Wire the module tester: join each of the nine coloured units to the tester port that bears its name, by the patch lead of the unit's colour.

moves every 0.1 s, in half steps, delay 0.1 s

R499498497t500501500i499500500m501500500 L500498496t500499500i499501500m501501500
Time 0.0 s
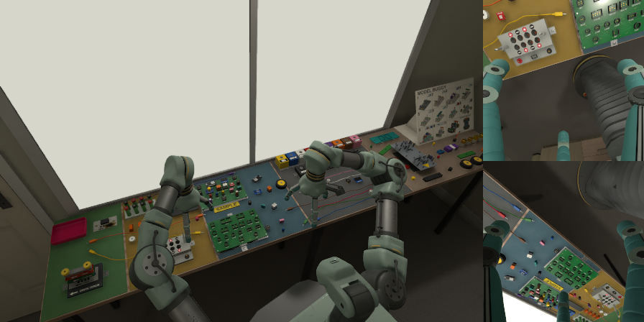C542 R555701414500600500416500446142t500418647i571541647m429541647e619670421 L451702402500600500584500555142t500582647i571459647m429459647e443657333

R499494497t500509500i492496500m508496500 L500494496t500491500i492505500m508505500
R499488497t500512500i490494500m510494500 L500488496t500488500i490506500m510506500
R500486496t500511500i491494500m509494500 L499486497t500489500i490506500m510506500
R500488496t500508499i491495499m509495499 Lt500492500i491505500m509505500
Rt500506500i491495500m509495500 Lt500494500i490505500m510505500
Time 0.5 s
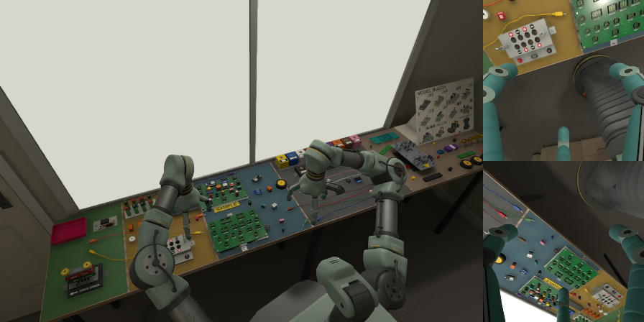C542 R555700414500600500416500446125t500429647i561535647m439535647e619669421 L451701402500600500584500555125t500571647i561465647m439465647e444657333

Rt500505500i491495500m509495500 Lt500495500i490505500m510505500
Rt500506500i490494500m510494500 Lt500495500i490505500m510505500
Rt500507500i490494500m510494500 Lt500493500i490506500m510506500
Rt500508500i490494500m510494500 Lt500492500i490506500m510506500
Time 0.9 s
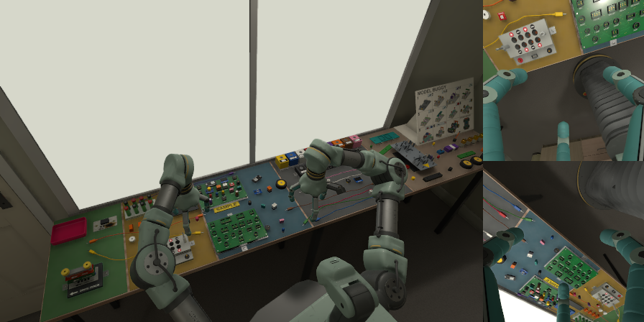C542 R555699414500600500416500446105t500437647i551529647m449529647e619669420 L450700402500600500584500555104t500564647i550471647m450471647e444656333

Rt500508500i490494500m510494500 Lt500492500i490506500m510506500
R499496495t500508500i490494500m510494500 L501496494t500492500i490506500m510506500
R500496493t500508500i490494500m510494500 L501496491t500492500i490506500m510506500
Rt500508500i489494500m511494500 Lt500491500i490506500m510506500
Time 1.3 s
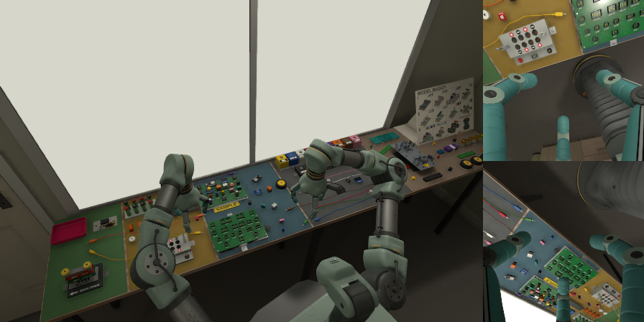C542 R555699414500600500416500446080t500446647i539523647m461523647e619669420 L450700402500600500584500555080t500554647i539477647m461477647e444656333

Rt500511500i489494500m511494500 Lt500489500i489506500m511506500
Rt500512500i489494500m511494500 Lt500488500i489507500m511507500
Rt500512500i489494500m511494500 Lt500488500i489507500m511507500
Rt500512500i495497500m505497500 Lt500487500i495503500m505503500
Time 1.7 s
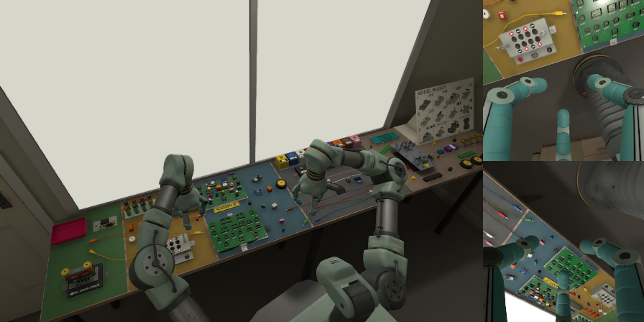C542 R555699414500600500416500446054t500458647i527516647m473516647e619668420 L451700401500600500584500555053t500542647i527484647m473484647e444656332

Rt500513500i495497500m505497500 Lt500487500i495503500m505503500
Rt500512500i497498500m503498500 Lt500487500
Rt500503499i494496498m506496498 Lt500496498i492504497m508504497 B501497499
Rt500512495i482489491m518489491 Lt500488495i482510491m518510491 B503491498
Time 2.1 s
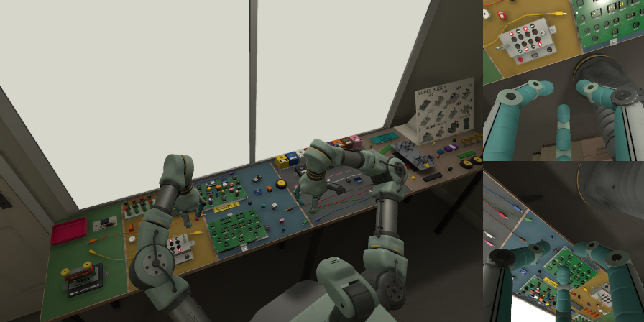C542 R555699414500600500416500446033t500473647i520512647m480512647e619668420 L451700401500600500584500555032t500526647i520489647m480489647e444656332

Rt500503499i496498498m504498498 Lt500496499i496502498m504502498 B505483496
Rt500511497i490494495m510494495 L505498503t500490497i492505496m508505496 B507475495
Rt500497502i509505504m491505504 Lt500503503i510495505m490495505 B509468493
Rt500498502 Lt500503502 B511461492
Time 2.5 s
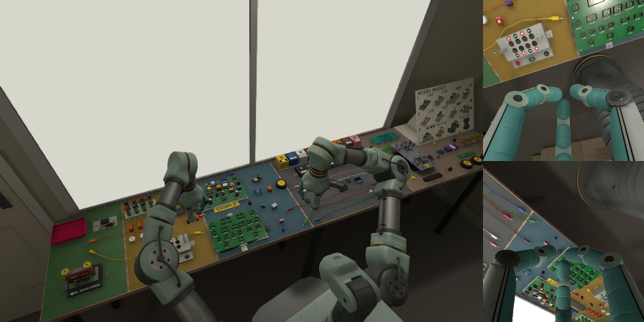C542 R559699418500600500416500446013t500481644i510506643m490506643e624668424 L454700406500600500584500554011t500518644i510494643m490494643e448656338

R504498500 B513455490
B514450489
Ri502501501m498501501 Li501499500m499499500 B516445488
B517440487
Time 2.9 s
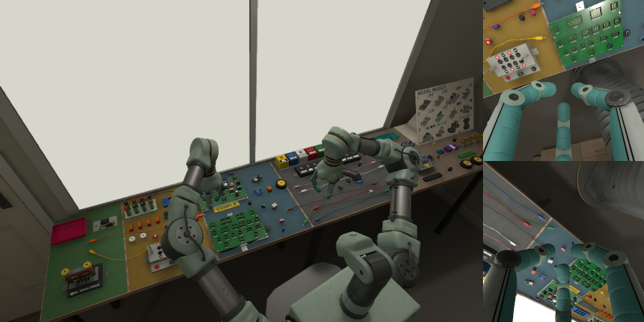C542 R575699431500600500414500449025t500479646i517510646m483510646e639668436 L470700422500600500586500552025t500521646i518490647m482490647e461656354

B518435486
B519432486
B520430485
B520428485
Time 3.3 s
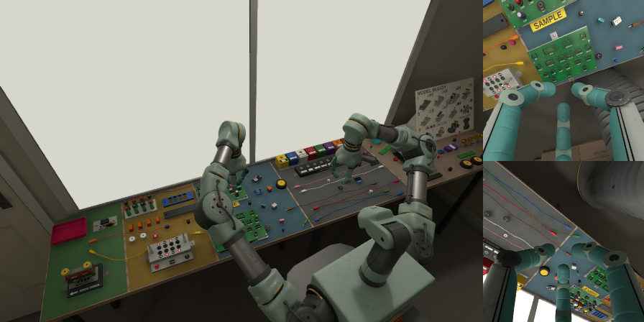C542 R597699450500600500412500452026t500479647i518510647m482510647e661668452 L492700445500600500587500548025t500521646i518490646m482490646e480656377

B520427484
B521427484
B521427484
B520428484
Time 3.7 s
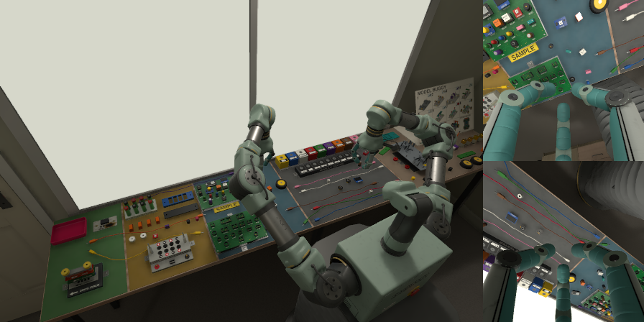C542 R624699471500600500410500456026t500479647i518510647m482510647e688668470 L518700470500600500590500545025t500521646i518490646m482490646e504656403

B519430485
B519433485
B518437487
B517441487
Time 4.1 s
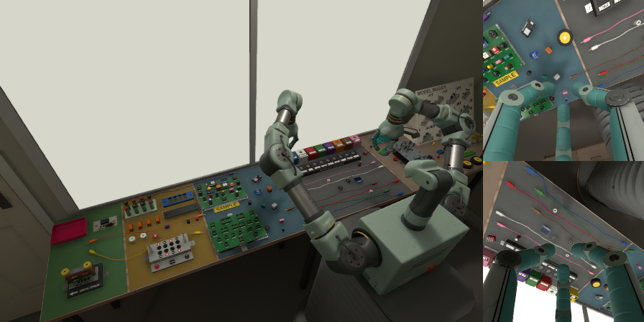C542 R651699490500600500409500460026t500479647i518510647m482510647e715668486 L545700494500600500591500541025t500521646i518490646m482490646e528656427

B515446488
B514451489
B512457491
B511463492
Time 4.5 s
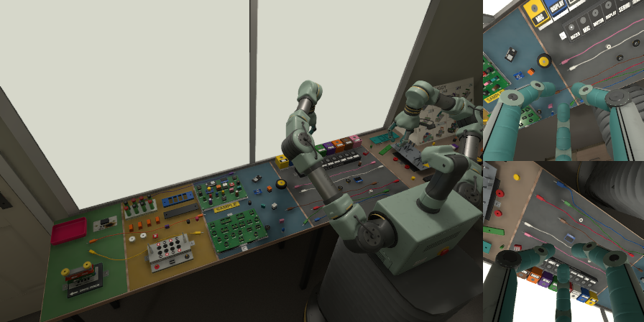C542 R672699504500600500407500463026t500479647i518510647m482510647e736668498 L567700511500600500593500538025t500521646i518490646m482490646e547656445

B509470494
B507477495
B504484497
B502491498
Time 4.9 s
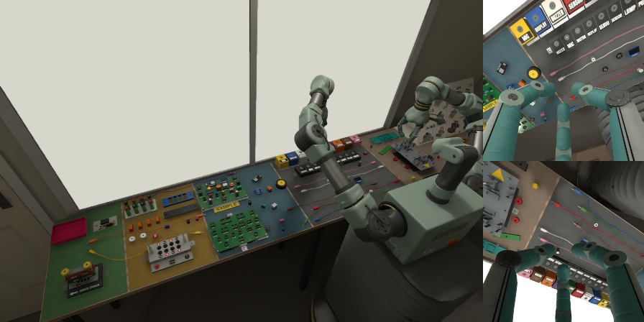C542 R685699512500600500407500464026t500479647i518510647m482510647e748668504 L580700521500600500593500536025t500521646i518490646m482490646e558656455

hold
hold
hold
hold
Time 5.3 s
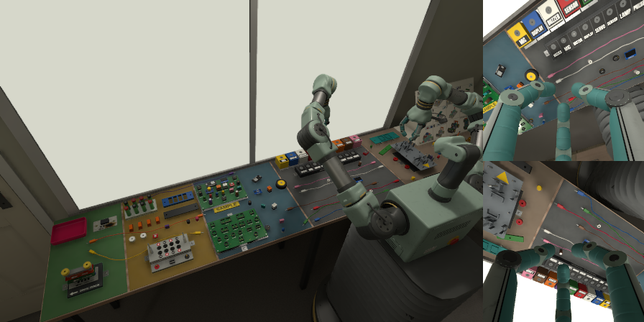C542 R687699512500600500406500465026t500479647i518510647m482510647e750668505 L582700522500600500593500536025t500521646i518490646m482490646e560656456

hold
hold
hold
hold
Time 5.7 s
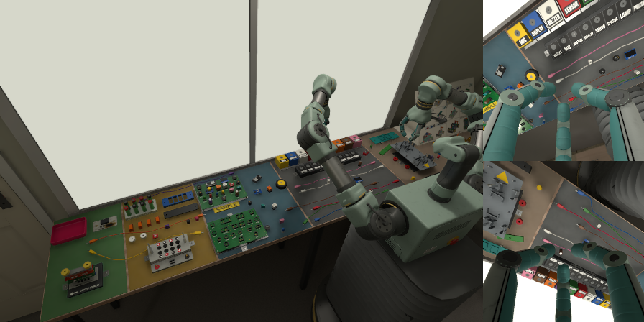C542 R687699513500600500406500465026t500479647i518510647m482510647e751668505 L582700523500600500593500536025t500521646i518490646m482490646e561656457

hold
hold
R499490497e496492502 L499490497e504496505
R499476497e496480502 L499476497e504482505
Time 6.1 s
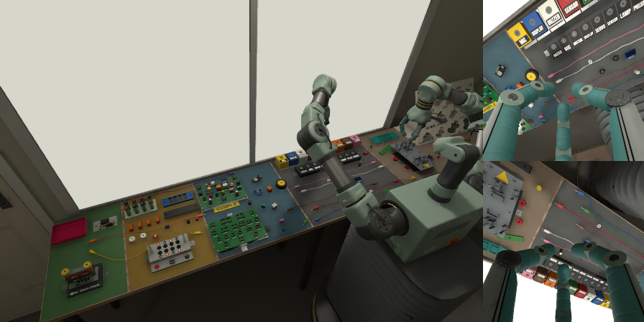C542 R687699512500600500406500465026t500479647i518510647m482510647e751668505 L582700522500600500593500536025t500521646i518490646m482490646e561656457

R499458497e496462502 L499460497e506464506
R499442497e497448501 L500444496e507450504
R499432497e496438500 L500434496e509444505
R499432497e496438500 L500432496e509442505
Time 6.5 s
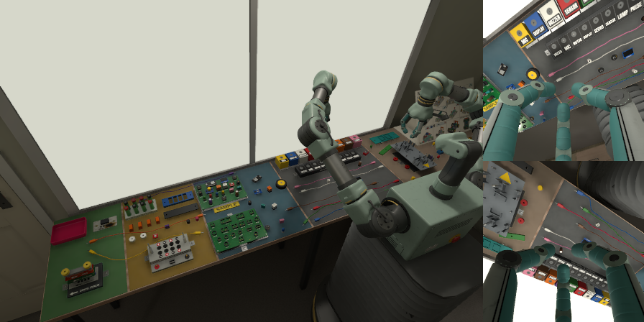C542 R687694513500600500406500465026t500479647i518510647m482510647e751663505 L582695523500600500593500536025t500521646i518490646m482490646e561651457

R499436497e496442502 L499436497e508446507
R499442497e496444502 L498442496e504448505
R498444496e496446502 L498446496e503450507
R498446496e496448502 L498446496e504450505
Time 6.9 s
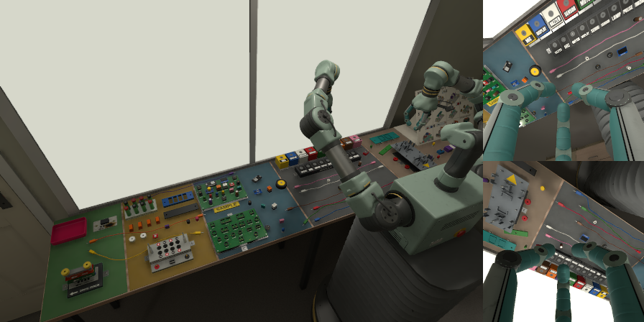C542 R687683513500600500406500465026t500479647i518510647m482510647e750653505 L582684523500600500594500535025t500521646i518490646m482490646e562641457

R499446495e496450502 L500448496e504450505
R500446496e498450503 L500446496e504450505
R500446496e498448503 L500446496e503450507
R499444497e498446503 L499444497e503448507
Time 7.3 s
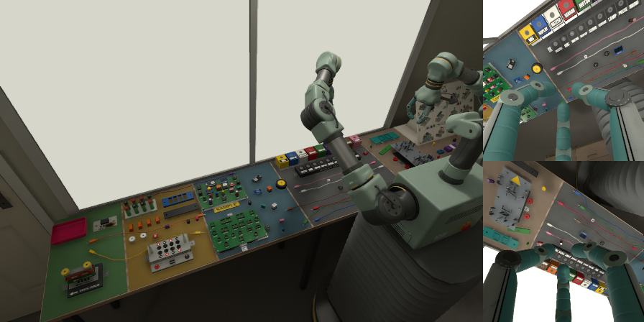C542 R687675512500600500406500465026t500479647i518510647m482510647e750645505 L582676522500600500593500536025t500521646i518490646m482490646e562633456

R499450497e498448503 L498450496e499452506
R499460497e499460506 L498462496e499462506
Re500478504
hold
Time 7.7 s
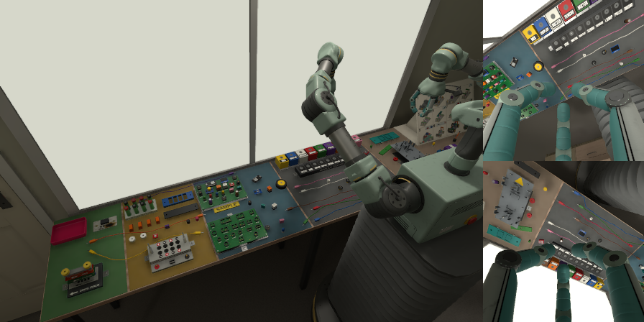C542 R687667512500600500406500465026t500479647i518510647m482510647e751636505 L582667522500600500593500536025t500521646i518490646m482490646e561624457

hold
L500496496
hold
hold
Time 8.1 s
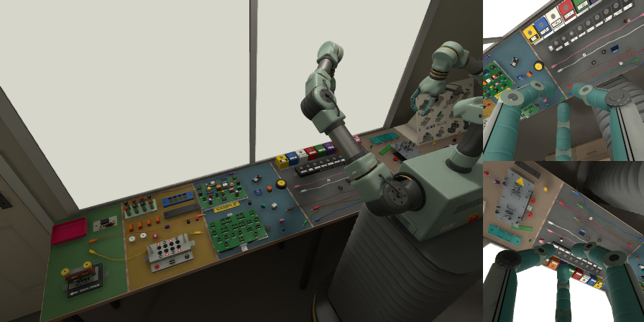C542 R687666513500600500406500465026t500479647i518510647m482510647e751635505 L582667523500600500593500536025t500521646i518490646m482490646e561623457

L500496496
R498496496
L501500498501500498500
L505506499500502496500
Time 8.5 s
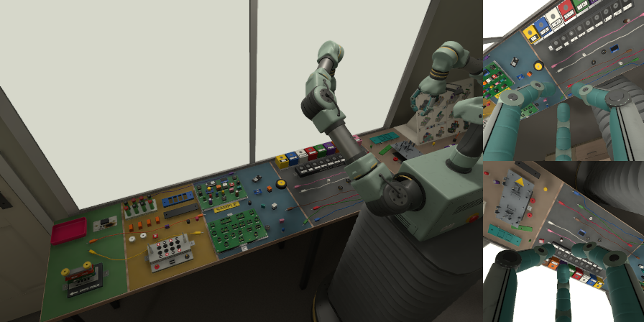C542 R687666512500600500406500465026t500479647i518510647m482510647e751635505 L582667522500600500593500536025t500521646i518490646m482490646e561623456

L511512502501504491500
L519520504503506488500e497518510
L526526507503508483500e494522510
L533532508505508480500e491526511
